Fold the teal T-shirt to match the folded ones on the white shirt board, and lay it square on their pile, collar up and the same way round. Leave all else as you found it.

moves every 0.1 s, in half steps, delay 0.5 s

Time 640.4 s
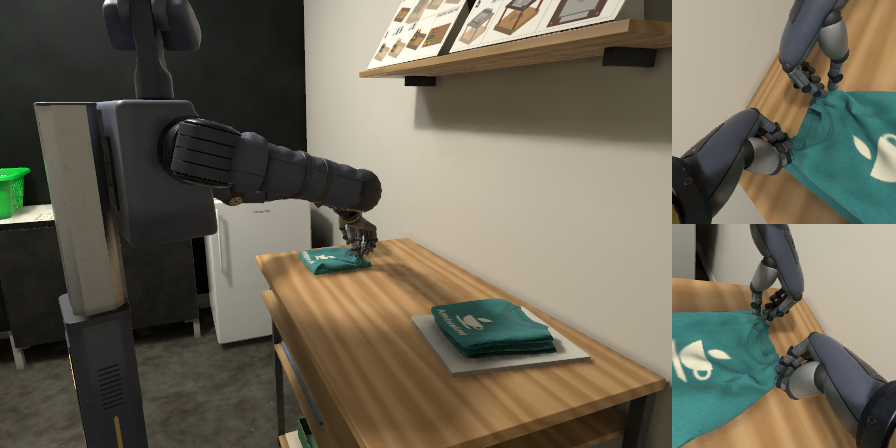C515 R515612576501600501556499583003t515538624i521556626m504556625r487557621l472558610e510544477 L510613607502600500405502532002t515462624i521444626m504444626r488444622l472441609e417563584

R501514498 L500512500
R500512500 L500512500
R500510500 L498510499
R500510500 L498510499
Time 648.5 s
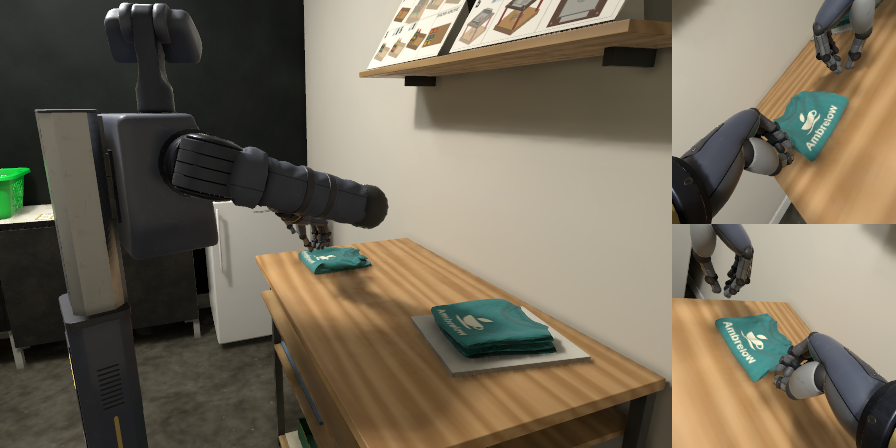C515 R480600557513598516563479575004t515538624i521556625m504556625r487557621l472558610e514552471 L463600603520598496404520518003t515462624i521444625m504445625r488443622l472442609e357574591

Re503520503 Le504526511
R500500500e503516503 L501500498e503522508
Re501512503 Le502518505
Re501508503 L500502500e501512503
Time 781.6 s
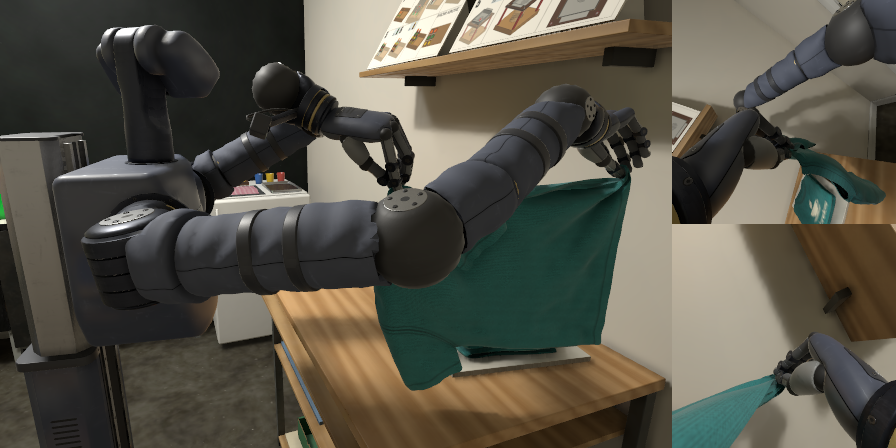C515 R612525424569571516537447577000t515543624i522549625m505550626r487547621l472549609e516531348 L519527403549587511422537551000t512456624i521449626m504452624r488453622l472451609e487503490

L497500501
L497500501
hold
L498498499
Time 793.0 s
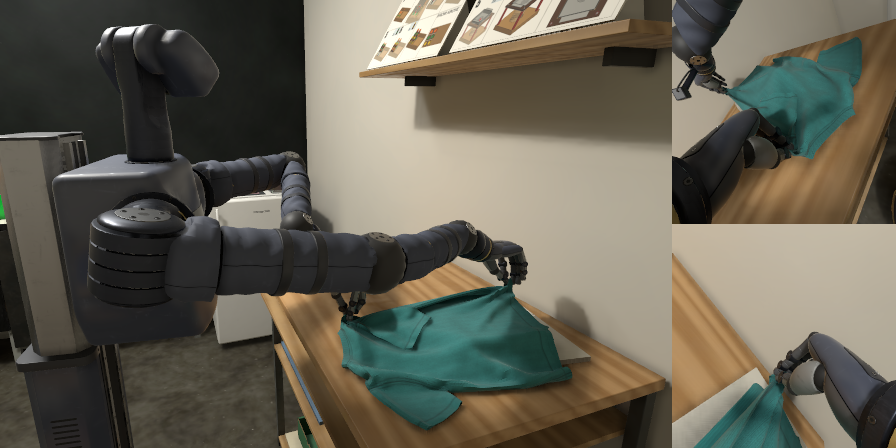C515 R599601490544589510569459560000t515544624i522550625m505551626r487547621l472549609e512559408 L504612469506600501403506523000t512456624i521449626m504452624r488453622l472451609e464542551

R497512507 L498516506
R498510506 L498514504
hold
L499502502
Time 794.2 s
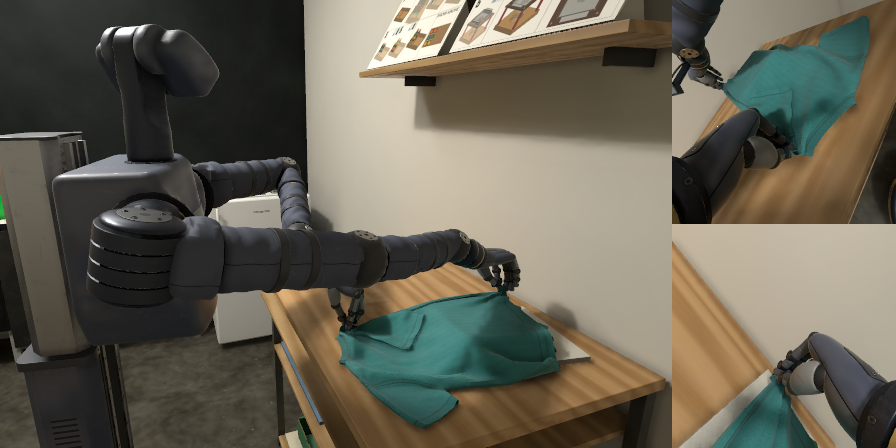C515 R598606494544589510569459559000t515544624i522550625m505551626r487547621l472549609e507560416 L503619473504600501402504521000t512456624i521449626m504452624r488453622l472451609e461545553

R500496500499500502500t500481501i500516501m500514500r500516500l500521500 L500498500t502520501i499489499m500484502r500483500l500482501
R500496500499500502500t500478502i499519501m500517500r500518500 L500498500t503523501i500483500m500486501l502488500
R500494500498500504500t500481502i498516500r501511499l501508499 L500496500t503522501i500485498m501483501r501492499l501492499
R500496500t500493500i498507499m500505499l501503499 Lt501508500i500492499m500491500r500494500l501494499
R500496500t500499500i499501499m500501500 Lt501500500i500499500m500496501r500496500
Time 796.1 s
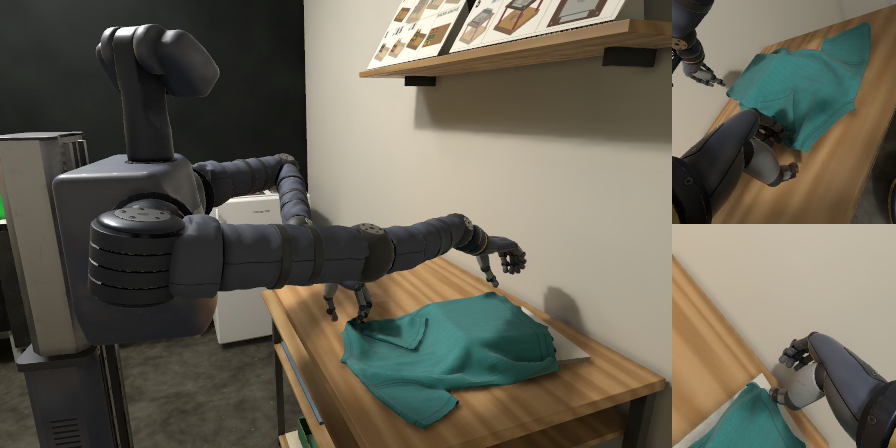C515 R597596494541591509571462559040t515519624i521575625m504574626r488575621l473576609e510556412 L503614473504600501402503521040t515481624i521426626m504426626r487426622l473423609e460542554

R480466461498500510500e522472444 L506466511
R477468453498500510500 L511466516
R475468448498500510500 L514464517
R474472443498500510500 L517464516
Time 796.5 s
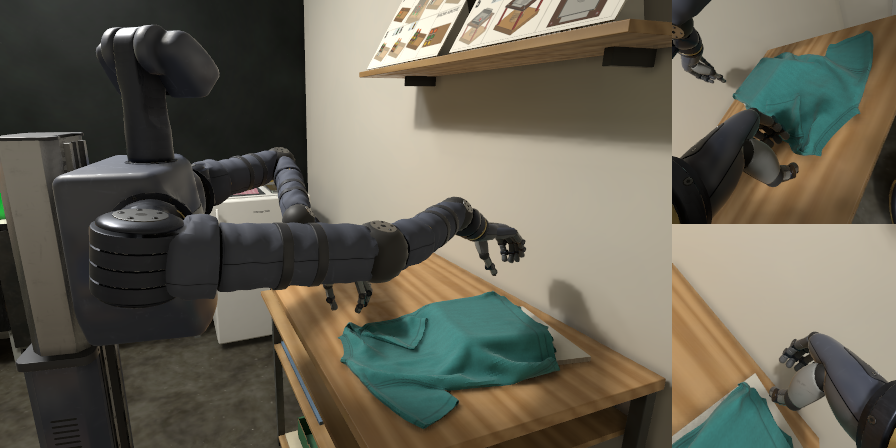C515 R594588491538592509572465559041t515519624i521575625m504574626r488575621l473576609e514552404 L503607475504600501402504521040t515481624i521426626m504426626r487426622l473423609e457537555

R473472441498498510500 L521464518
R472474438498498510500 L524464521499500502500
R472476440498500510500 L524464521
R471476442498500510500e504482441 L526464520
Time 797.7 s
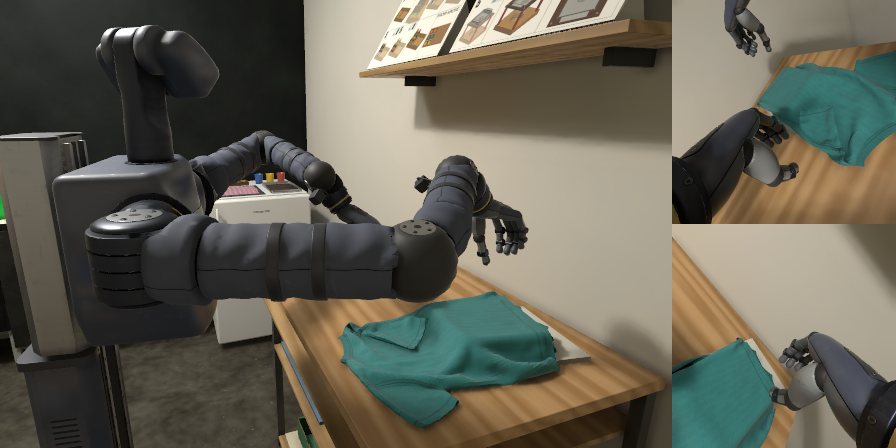C515 R576571454518598504578483560041t515519624i521575625m504574626r488575621l473576609e520543365 L516584487502600500402502521040t515481624i521426626m504426626r487426622l473423609e446527559

R478488456499500508500 L522476514
R477490457497500507500 L521476511
R479490458498500506500 L521478511
R482492462499498506500 L519480511499500502500
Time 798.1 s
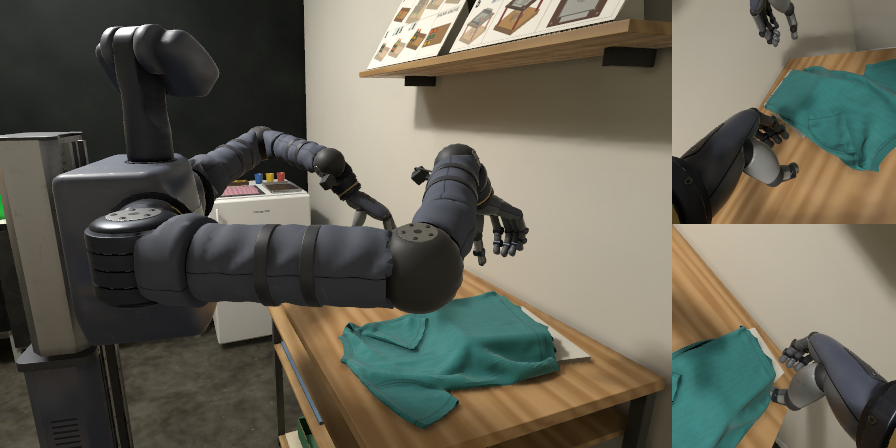C515 R571568445512599503579488561041t515519624i521575625m504574626r488575621l473576609e519541355 L521578490501600500402501521040t515481624i521426626m504426626r487426622l473423609e445524558

R485494465499500506500e488490468 L518484510
R485496469498500506500e490492474 L516486509
R485496474498500506500e490494478 L512486507
R491500485e495500487 L507492503e502496496
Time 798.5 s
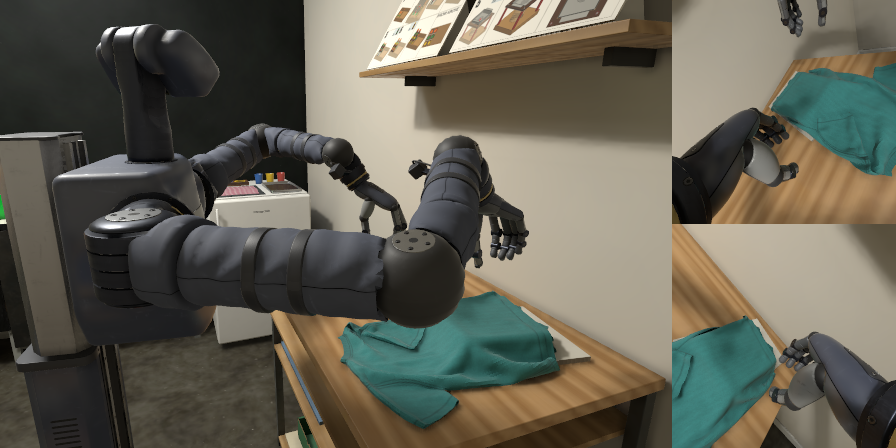C515 R566566435508600502579493561041t515519624i521575625m504574626r488575621l473576609e516541346 L525573493501600500402501521040t515481624i521426626m504426626r487426622l473423609e446522557

R496500494
L502496501
hold
hold
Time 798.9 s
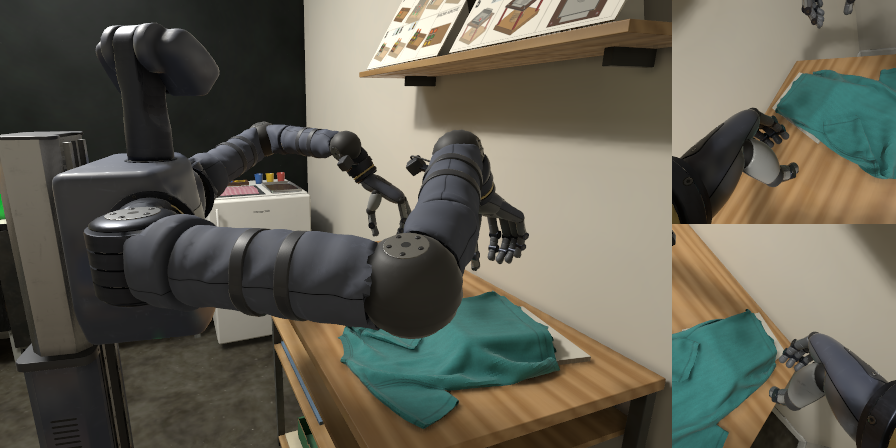C515 R563565428504600501579496561041t515519624i521575625m504574626r488575621l473576609e514539340 L529570494500600500402500522040t515481624i521426626m504426626r487426622l473423609e447521557

L508502506498504499500
L518504510495508496500
L524506515493512495500
L528506516493514495500
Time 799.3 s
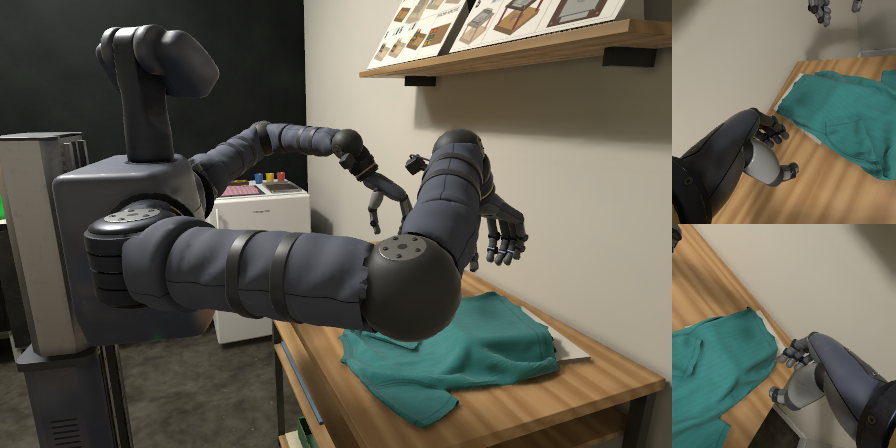C515 R562565428503600501579497561041t515519624i521575625m504574626r488575621l473576609e514540340 L529570495500600500402500522040t515481624i521426626m504426626r487426622l473423609e447521556

L531508518493516495500
L534510517494518493500
L538512519492518492500
L540512519491520492500
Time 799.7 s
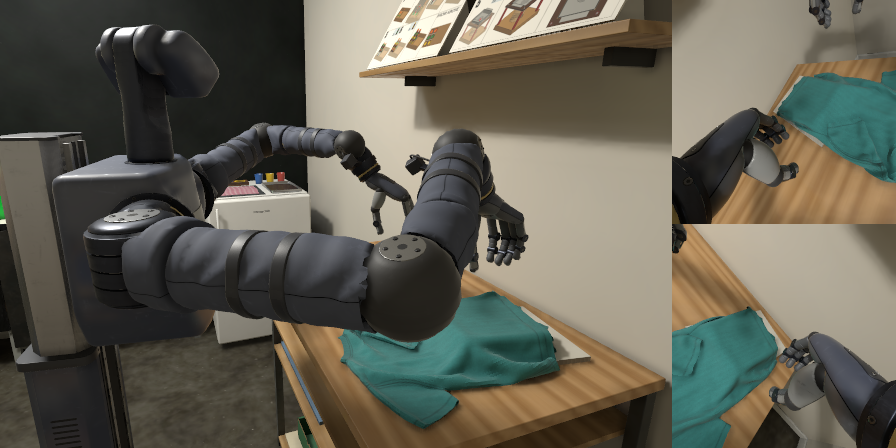C515 R562565428503600501579497561041t515519624i521575625m504574626r488575621l473576609e514540340 L532571496502600497404503527040t515481624i521426626m504426626r487426622l473423609e447523557

L541514520490522493500
L543518521490522493500
L544518519491522492500
L546520520491522490500e531532489
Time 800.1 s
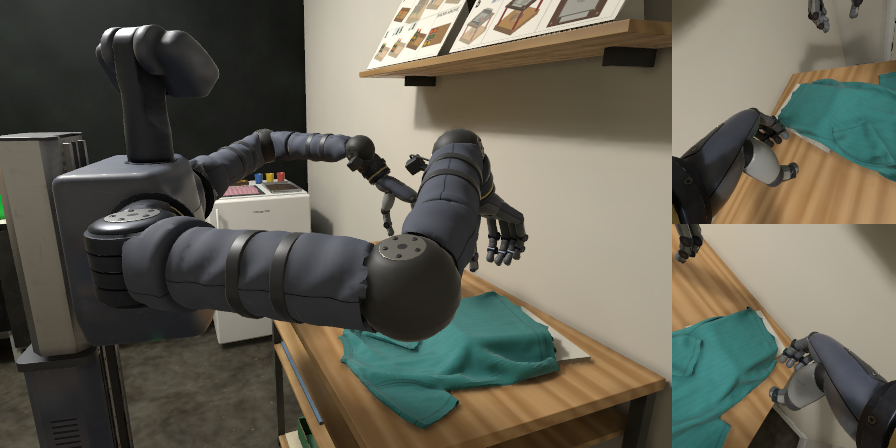C515 R562565428503600501579497561041t515519624i521575625m504574626r488575621l473576609e514540340 L540573500505600492408508539040t515481624i521426626m504426626r487426622l473423609e448527558

R500500500 L547522518493522491500e535530485
L545522517493522491500e534532482
L543524516494522489500
L546524515494520489500
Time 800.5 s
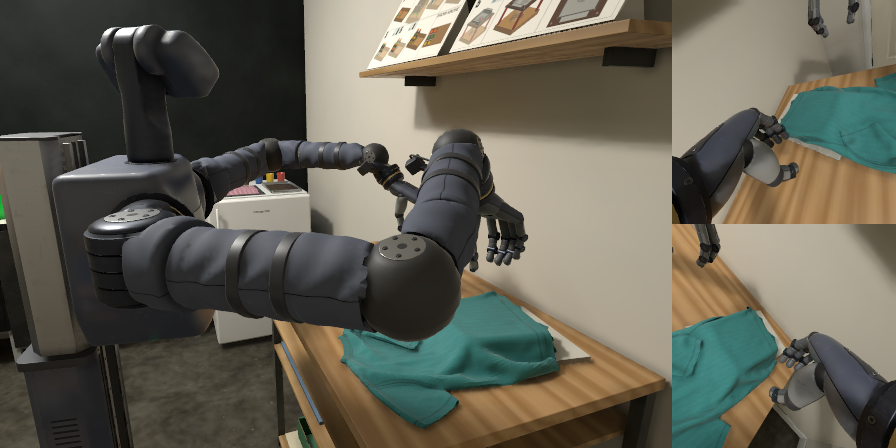C515 R562565428503600501579497561041t515519624i521575625m504574626r488575621l473576609e514540340 L549576504508598483416516552040t515481624i521426626m504426626r487426622l473423609e453534557

L544526515495520491500
L540526513495518491500
L539526510495518491500
L537526510497516492500
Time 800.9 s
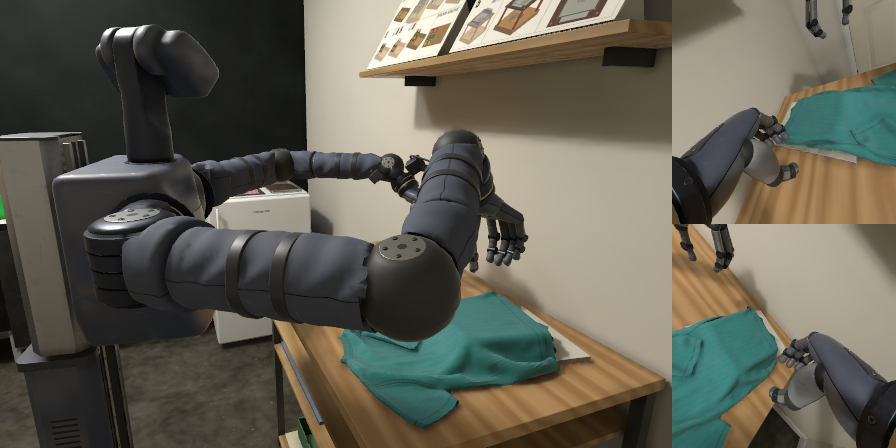C515 R562565428503600501579497561041t515519624i521575625m504574626r488575621l473576609e514540340 L559581507512596476427525564040t515481624i521426626m504426626r487426622l473423609e461541553

L534524508497514492500
L529522508497512492500
L527520507498512495500
L522518505498510495500
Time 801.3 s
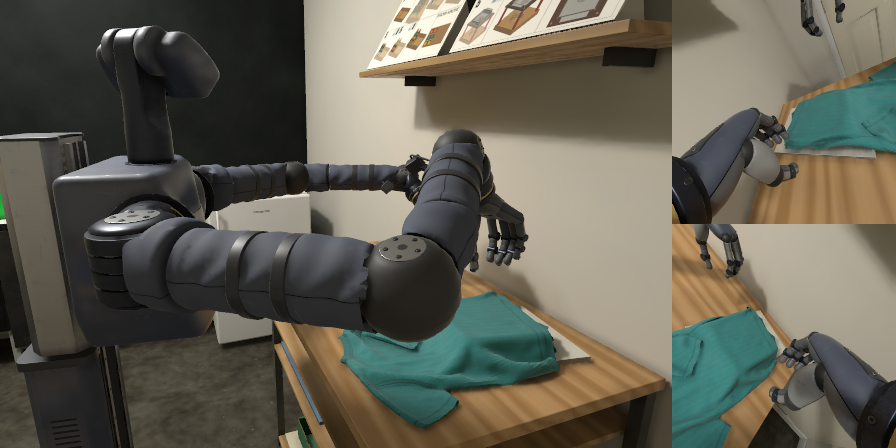C515 R562565428503600501579497561041t515519624i521575625m504574626r488575621l473576609e514540340 L568586510514594470439532572040t515481624i521426626m504426626r487426622l473423609e471549545

L511510500499506497500
hold
hold
hold
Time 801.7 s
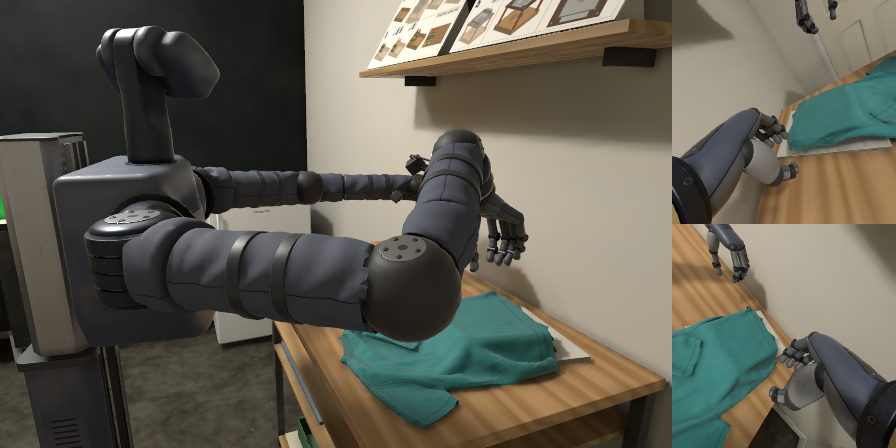C515 R562565428503600500579497561041t515519624i521575625m504574626r488575621l473576609e514540340 L575591512516593466448537577040t515481624i521426626m504426626r487426622l473423609e481553534

hold
hold
L502500501
hold
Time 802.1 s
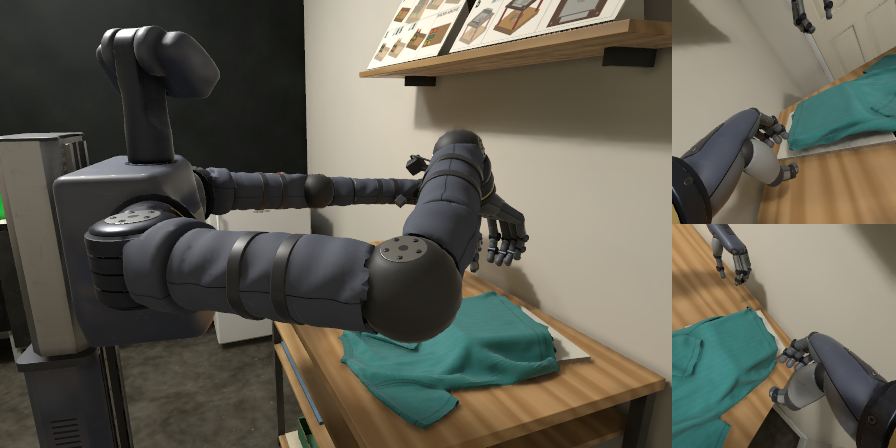C515 R562565428503600501579497561041t515519624i521575625m504574626r488575621l473576609e514540340 L576592512516592465451538578040t515481624i521426626m504426626r487426622l473423609e485553528

hold
L500500500
hold
hold
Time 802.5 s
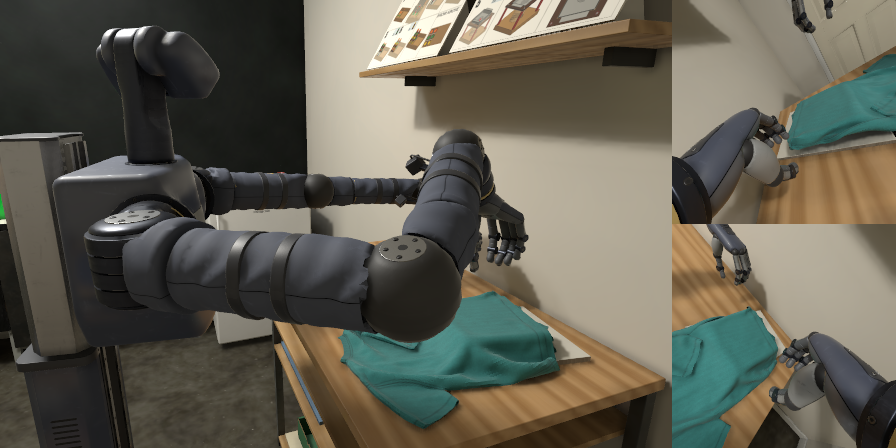C515 R562565428503600501579497561041t515519624i521575625m504574626r488575621l473576609e514540340 L576592512516592465451538578040t515481624i521426626m504426626r487426622l473423609e485553528

R509504495503496499500
R519510491503492499500
R527514488504490500500
R529516489505488498500
R530518487505486498500
R532520486505484498500
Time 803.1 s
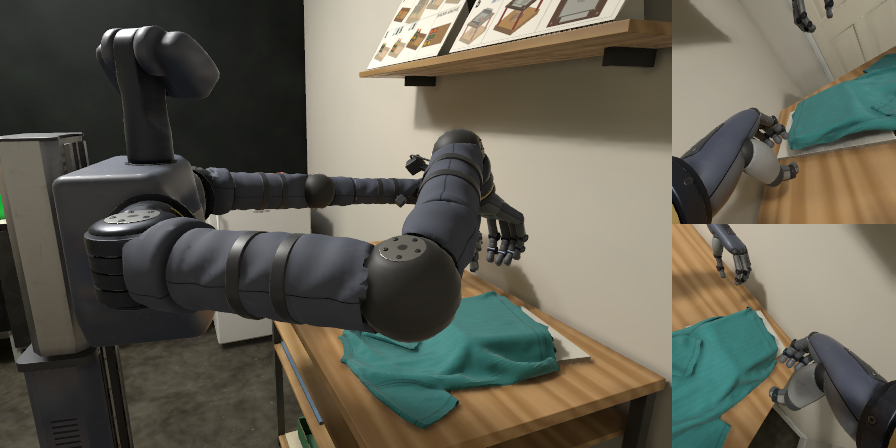C515 R562565428503600501579497561041t515519624i521575625m504574626r488575621l473576609e513540340 L577592512516592465451538578040t515481624i521426626m504426626r487426622l473423609e485553527

R537522485507484499500
R539526486507484499500
R540528489508482497500
R539530491508480497500
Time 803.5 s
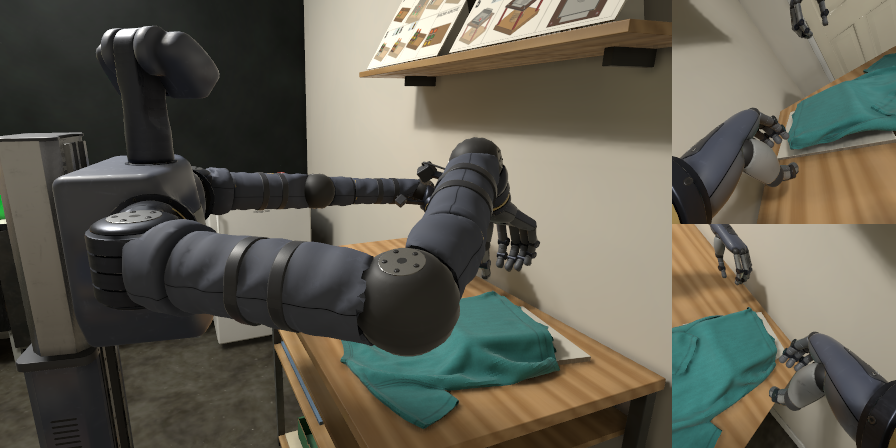C515 R569569425504600505573494569041t515519624i521575625m504574626r488575621l473576609e513544338 L577593512516592465451538578040t515481624i521426626m504426626r487426622l473423609e485553527

R540532493507480499500
R539532495508482497500
R539536495508482497500
R539536495508482497500
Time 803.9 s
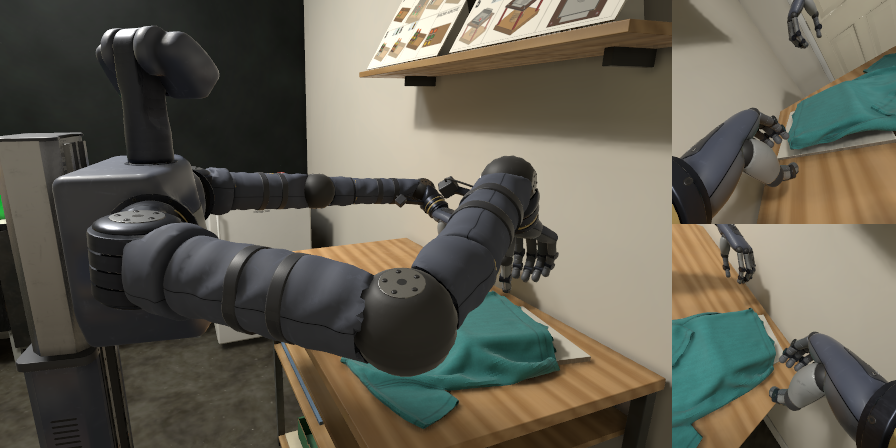C515 R576573423504599509565490576041t515519624i521575625m504574626r488575621l473576609e513549338 L577592512516592465451538578040t515481624i521426626m504426626r487426622l473423609e485553527

R537534496508482497500e512514533
R534534497506482496500
R532532496506484496500
R529534497506486496500
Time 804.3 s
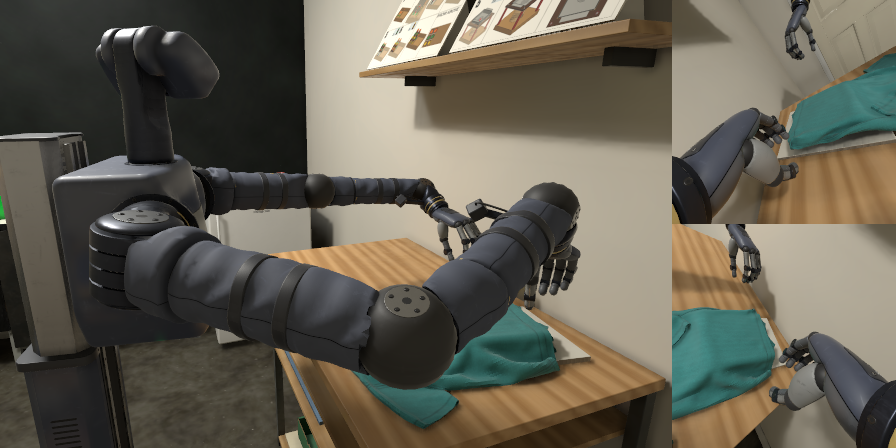C515 R585580422504599516553485583041t515519624i521575625m504574626r488575621l473576609e514554342 L577593512516592465451538578040t515481624i521426626m504426626r487426622l473423609e485553527

R527532499506486496500
R523528497503488497500
R520524498503490497500
R516518498503492497500
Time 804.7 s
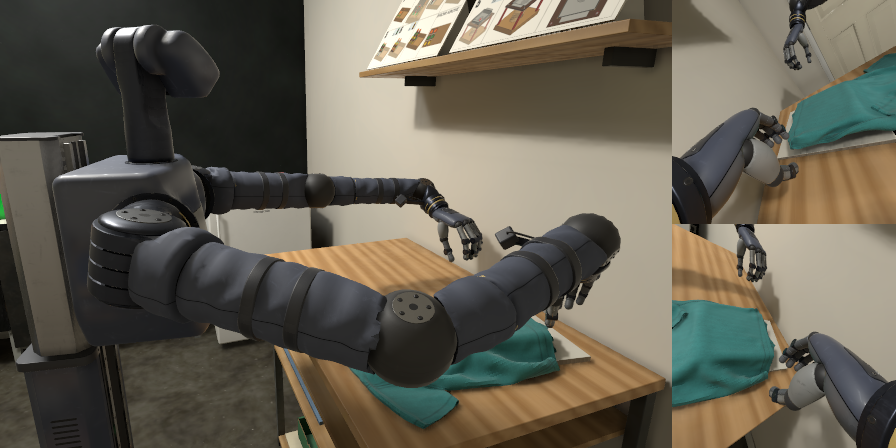C515 R593588421503597522539478589041t515519624i521575625m504574626r488575621l473576609e516558350 L577593512516592465451538578040t515481624i521426626m504426626r487426622l473423609e485553527

R509512500503494499500
R503504499500498500500
hold
hold
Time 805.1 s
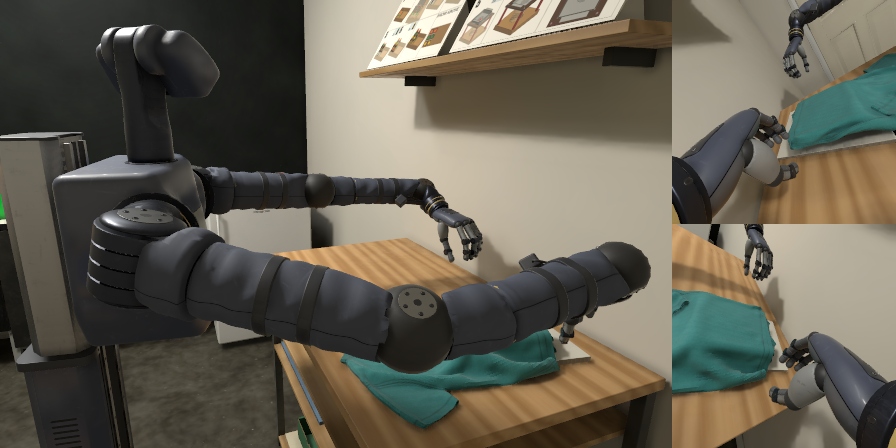C515 R598594421503597526532475591041t515519624i521575625m504574626r488575621l473576609e518559360 L577593512516592465451538578040t515481624i521426626m504426626r487426622l473423609e485553527

R500500504499500497500t500505500i500496500m500495500r500496500l500495500
R500502509500498496500
R499506513501496494500i500495500r500496500
R500506515499496493500t500509498i500496499m500498499l500499500
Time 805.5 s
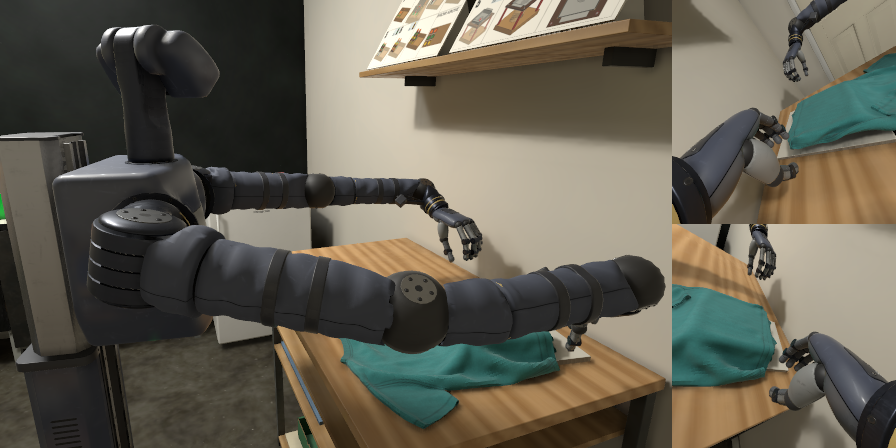C515 R600596421503596527528473592041t515519624i521575625m504574626r488575621l473576609e519558364 L577593512516592465451538578040t515481624i521426626m504426626r487426622l473423609e485553527

R500508515499496493500t500501500i500499500m500499500
R499510517500496491500
R498514519500494489500
R499514517498494488500
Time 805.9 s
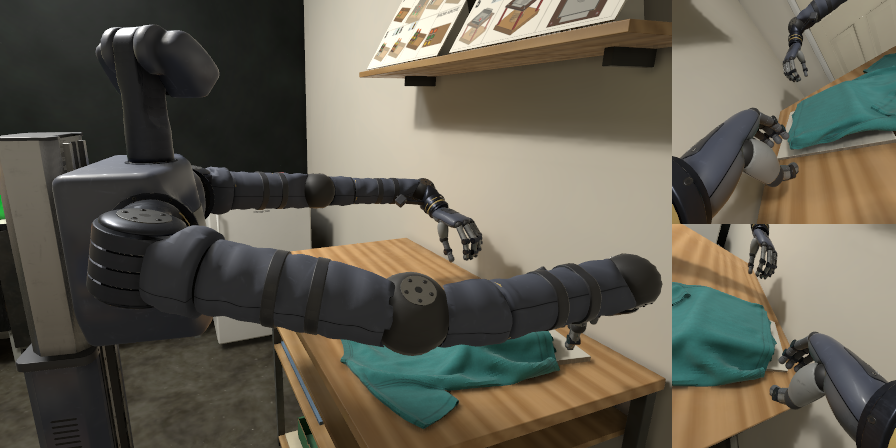C515 R600597422504596527527473592033t515523625i521571625m504570626r488571621l473572609e519559364 L577593512516592465451538578040t515481624i521426626m504426626r487426622l473423609e485553527

R499518517498494490500
R499520517498494490500
R501520518498494488500
R499522517500494489500
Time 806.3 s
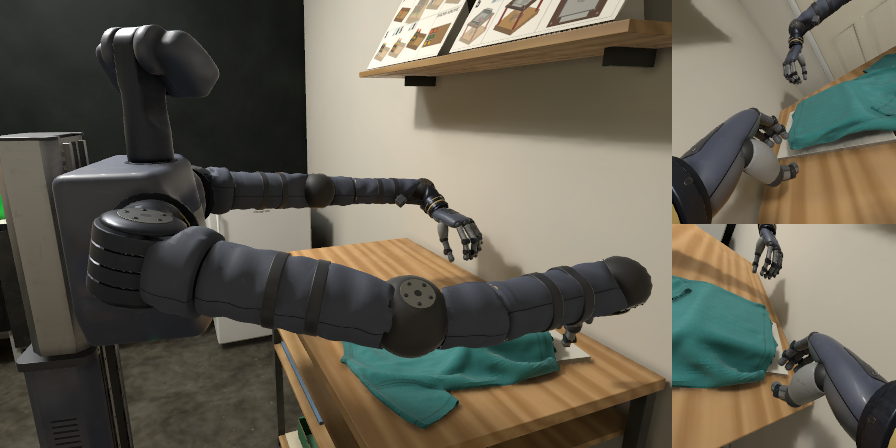C515 R600599425509596527522472593029t515525624i521569625m504569625r488570621l473572609e519561365 L577593512516592465451538578040t515481624i521426626m504426626r487426622l473423609e485553527

R500524515500496489500
R500524515500496489500
R500524515500496491500
R499528513498496495500
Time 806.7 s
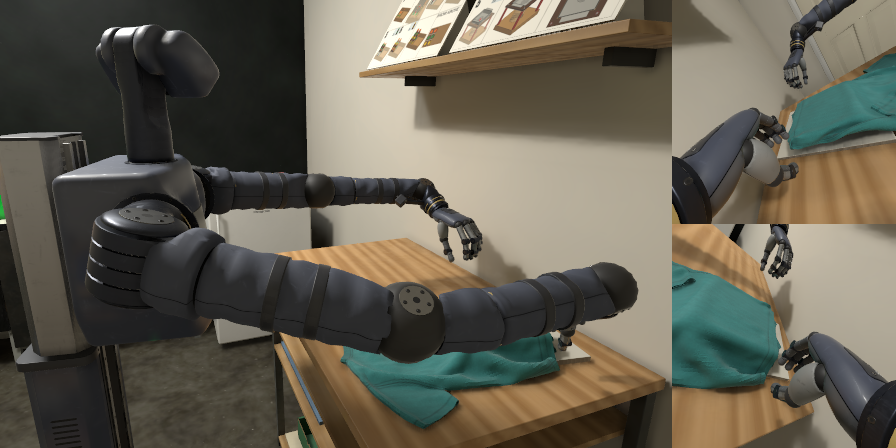C515 R600603429516595526515472595030t515525624i521570625m504569626r488570621l473572609e518563367 L577593512516592465451538578040t515481624i521426626m504426626r487426622l473423609e485553527

R500528511500496496500
R500528509500496496500
R501528507
R500526504501500498500
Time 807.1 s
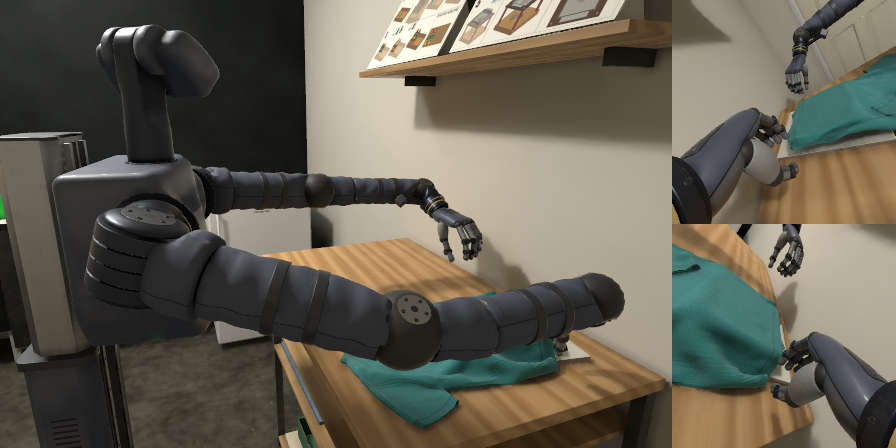C515 R600608433522594527510471595030t515525624i521570625m504569626r488570621l473572609e517567369 L577593512516592465451538578040t515481624i521426626m504426626r487426622l473423609e485553527

R500526504
R499522502
R500512500
hold
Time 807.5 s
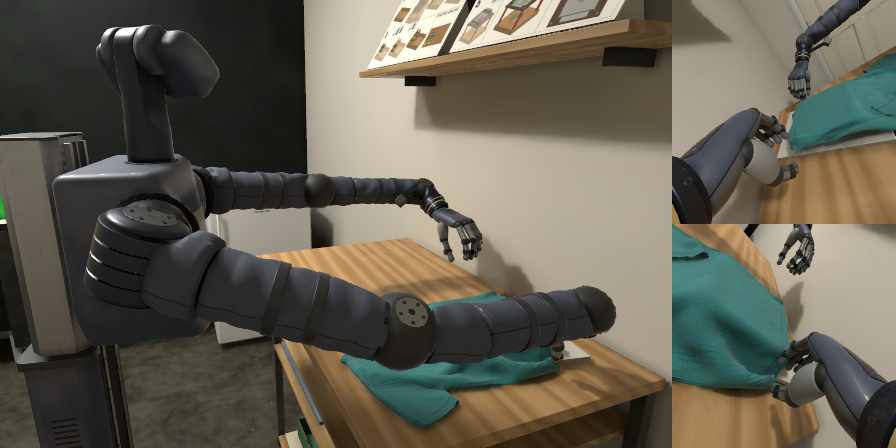C515 R601614435524593527506471596030t515525624i521570625m504569626r488570621l473572609e517568373 L577593512516592465451538578040t515481624i521426626m504426626r487426622l473423609e485553527

hold
hold
hold
R500500500t500504500i500496500m500495500r500497500l500496500
